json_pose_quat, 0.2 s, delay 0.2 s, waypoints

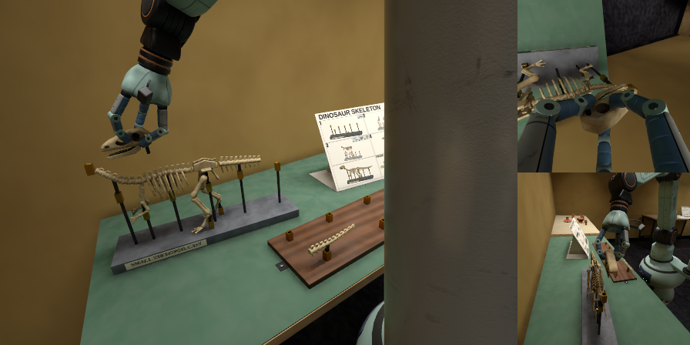R 476 306 306, 23 44 -87, 59 65 49, 29, tips 0 -21 145, 18 7 144, -24 15 146. Base. Camera -91 310 408, 82 -43 -39, -50 -86 -9
{"arm": {"position": [0.476, 0.306, 0.306], "rotation": [0.034, 0.332, 0.907, 0.257], "gripper": 0.029, "thumb": [0.000, -0.021, 0.145], "index": [0.018, 0.007, 0.144], "middle": [-0.024, 0.015, 0.146]}, "base": [0.000, 0.000, 0.000]}

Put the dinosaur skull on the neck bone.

{"arm": {"position": [0.511, 0.392, 0.319], "rotation": [0.033, 0.308, 0.918, 0.250], "gripper": 0.016, "thumb": [0.000, -0.017, 0.143], "index": [0.010, 0.007, 0.141], "middle": [-0.011, 0.006, 0.141]}}
